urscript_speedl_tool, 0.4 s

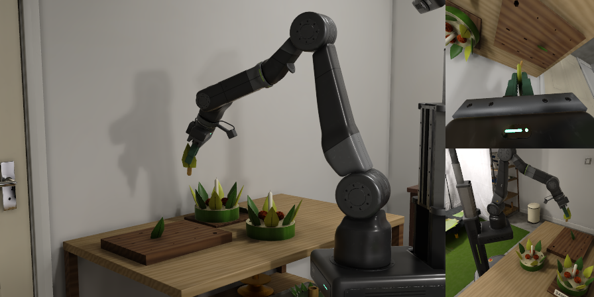R -105 259 1801, -41 87 28, -28 17 -94, 9. Base. Camera 533, 0 13 99, 100 1 0

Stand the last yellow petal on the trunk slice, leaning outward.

speedl(in_tool([0.095, -0.111, -0.033, 0.31, 0.18, 0.64]), a=5)
rq_move(238)
set_base([0.000, 0.000, 0.000])
